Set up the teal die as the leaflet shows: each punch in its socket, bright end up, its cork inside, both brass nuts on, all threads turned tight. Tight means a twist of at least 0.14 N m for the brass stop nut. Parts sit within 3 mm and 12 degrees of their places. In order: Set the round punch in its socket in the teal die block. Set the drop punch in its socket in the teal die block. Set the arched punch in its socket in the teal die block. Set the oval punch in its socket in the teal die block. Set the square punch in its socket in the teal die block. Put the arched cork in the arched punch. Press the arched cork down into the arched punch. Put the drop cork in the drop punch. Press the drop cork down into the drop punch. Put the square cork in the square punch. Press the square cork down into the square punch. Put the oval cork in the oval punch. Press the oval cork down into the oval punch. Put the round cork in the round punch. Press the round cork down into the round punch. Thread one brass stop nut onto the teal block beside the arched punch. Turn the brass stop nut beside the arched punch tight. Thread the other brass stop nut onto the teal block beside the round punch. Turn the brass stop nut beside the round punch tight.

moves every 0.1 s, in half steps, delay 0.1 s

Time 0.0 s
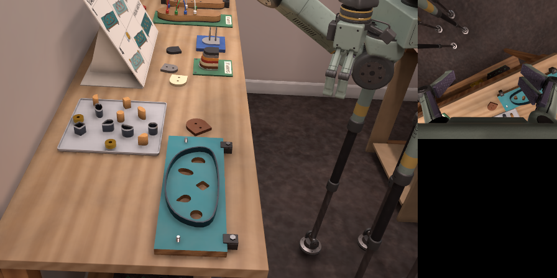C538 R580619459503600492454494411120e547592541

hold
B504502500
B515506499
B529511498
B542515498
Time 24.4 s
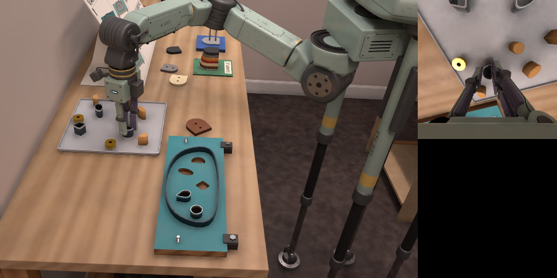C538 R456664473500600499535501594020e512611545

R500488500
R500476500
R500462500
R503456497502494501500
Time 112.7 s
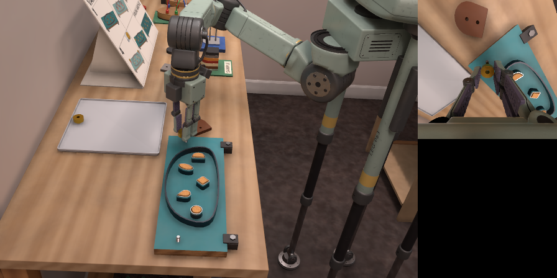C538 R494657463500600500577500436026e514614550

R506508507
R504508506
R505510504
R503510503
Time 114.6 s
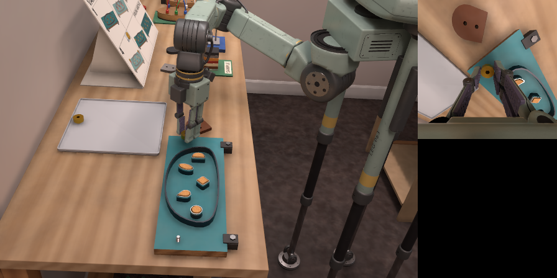C538 R495660465498600497577499436026e515617553

R500508500
R500508500
hold
hold
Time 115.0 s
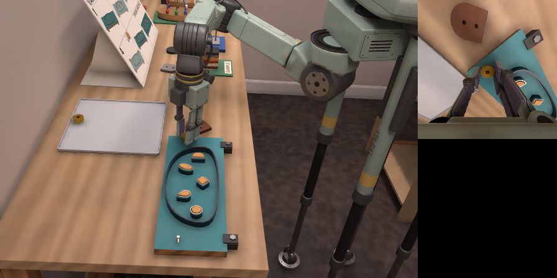C538 R495661465498600497577500436026e515617554

R502504501500548500500
R502504501500596500500
R502504501500618500500
R502504501500622500500
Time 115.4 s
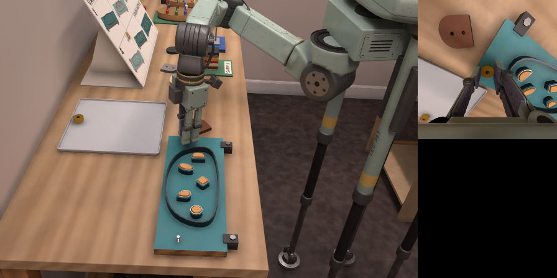C538 R495661465497600498542499409026e517614554

R500504500501620498500e510460491
R500504500501620498500e502478490
R502504501500620500500e497494492
R502504501500622500500e495498492
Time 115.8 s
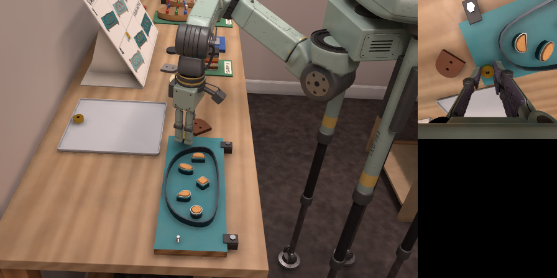C538 R495661465496600501458500409026e519606552

R502504501500620500500e495500492
R500504500500618500500e496500494
R500504500500622500500e501490496
R502504501500620500500e499498497
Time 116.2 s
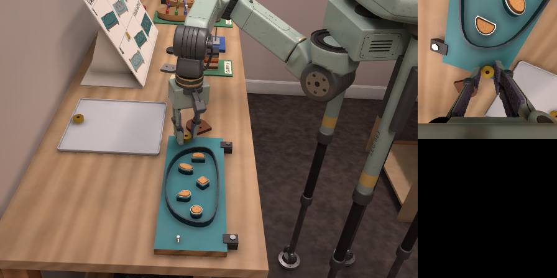C538 R495662465499600504401499484026e518605550

R502504501500622500500e500498500
R502504501500620500500e497506501
R502504501500622500500e503498503
R502504501499618497500e500506504
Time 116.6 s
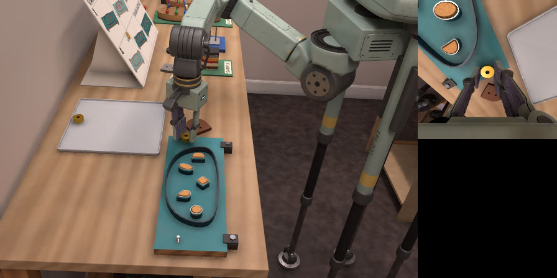C538 R495662465501600503425499566026e518605550

R502504501499622497500e504500506
R502504501501622498500e502508507
R502504501500622500500e502510507
R502504501500620500500e503508510
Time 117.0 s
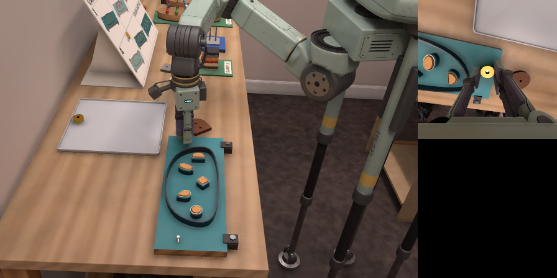C538 R495662465503600501491500600026e518605551

R502504501501620498500e505500508
R502504501499620497500e505502508
R502504501500622500500e506502511
R502502501500614500500e503504508
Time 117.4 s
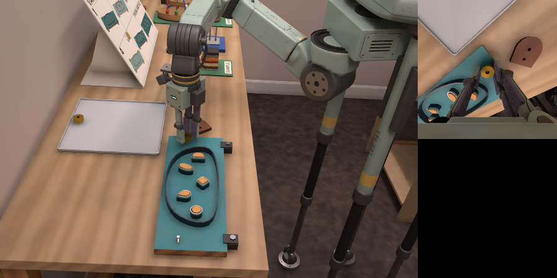C538 R495662465502600497578500563026e519606553

R502502501501572498500
R502502501499528497500
hold
hold
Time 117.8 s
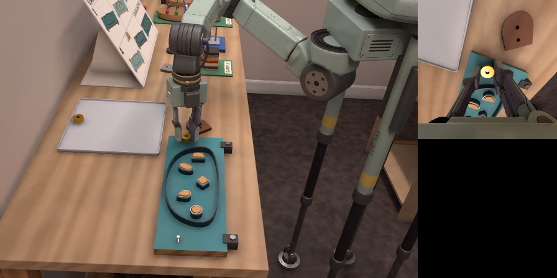C538 R495662465501600496594500535026e520606554

R500500500500500500500
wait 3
R500500500500500500510
R500500500500500500508
hold
hold
